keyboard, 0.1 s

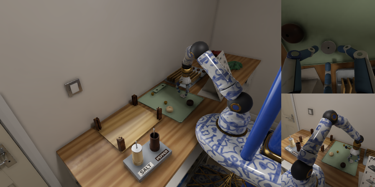R 313 761 1111, 1 100 0, -19 0 98, 59, tips 0 -38 147, 33 19 147, -33 18 147. Base. Camera 812, -3 56 83, 100 6 0

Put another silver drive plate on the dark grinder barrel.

> a1 f9
